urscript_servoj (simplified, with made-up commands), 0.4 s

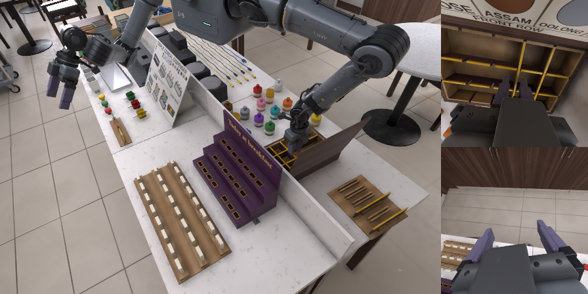R joints 30 20 -37 117 57 -101 -16, 571 -180 406, 65 0 -76, 0 -100 0, 94. L joints -28 87 -75 122 16 -34 152, -24 400 74, 0 0 -100, 95 -31 0, 24. Torso joints 674. Base. Camera 690 740 922, -45 -51 -73, -69 72 -6
right: servoj([0.5226, 0.3490, -0.6496, 2.0342, 0.9984, -1.7609, -0.2780])
right: rq_move(0)
left: servoj([-0.4874, 1.5133, -1.3175, 2.1369, 0.2853, -0.6014, 2.6480])
left: rq_move(190)
set_torso([0.674])
set_base([0.000, 0.000, 0.0000])

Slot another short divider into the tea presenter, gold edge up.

left: servoj([-0.6266, 1.6113, -1.4504, 2.1292, 0.5690, -0.4533, 2.3579])
set_base([0.000, 0.000, -0.0005])
